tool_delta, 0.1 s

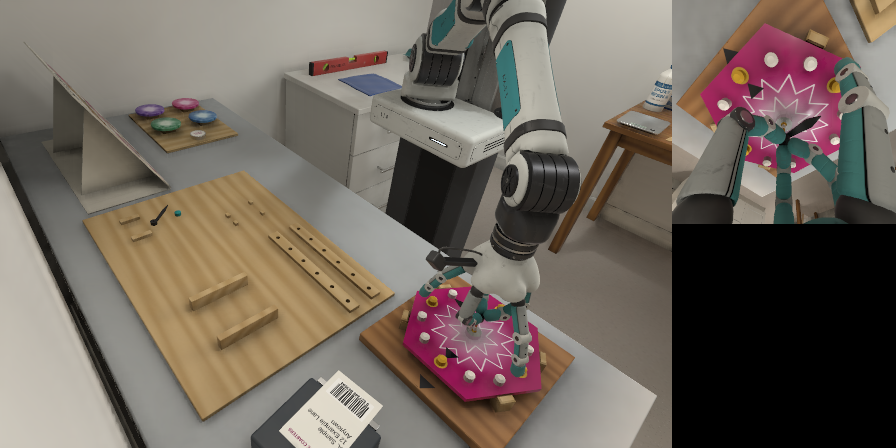R 270 488 423, 0 100 0, 80 0 60, 9, tips 0 -11 132, 89 -29 145, 7 10 132, -8 10 132, -89 -29 145. Base. Camera 1378, 5 60 80, 100 -8 0

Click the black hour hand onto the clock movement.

R501500502500500496491t500514488i501500499m492489489r509489490l500500500 B500500500
